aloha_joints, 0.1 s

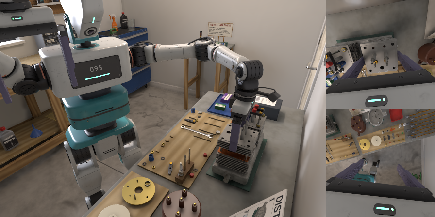R joints 151 28 -121 75 -41 107 -140, 421 -200 460, 0 0 -100, 0 -100 0, 128. L joints 100 42 -100 64 -82 91 -135, 577 345 159, 0 0 -100, 41 -91 0, 116. Torso joints 388. Base. Camera 953 -205 652, -73 46 -50, 55 83 -5
[1.744, 0.733, -1.737, 1.111, -1.433, 1.587, -2.352, 0.90, 2.643, 0.483, -2.119, 1.309, -0.708, 1.870, -2.449, 1.00, 0.388, 0.000, 0.000, 0.000]

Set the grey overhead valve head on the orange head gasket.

[1.740, 0.735, -1.736, 1.114, -1.435, 1.582, -2.351, 0.80, 2.645, 0.487, -2.120, 1.313, -0.708, 1.870, -2.448, 1.00, 0.389, 0.000, 0.000, 0.000]
